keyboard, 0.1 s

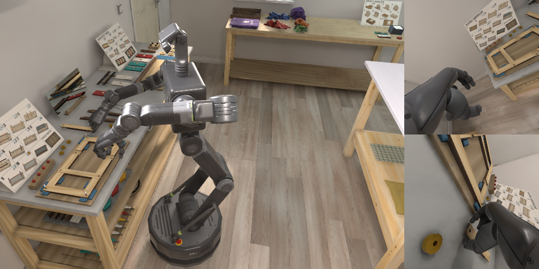R -630 1100 1449, -51 85 10, -19 0 -98, 24, tips 15 20 124, 15 74 126, 6 43 74, -10 40 66, -22 40 59. L -327 757 835, 0 100 1, 100 0 -7, 46, tips 15 -16 124, 24 -77 125, 6 -77 125, -10 -40 66, -22 -39 60. Base. Camera 1119, 1 62 79, 100 -1 0

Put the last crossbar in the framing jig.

R> a5 r11 w1 l2
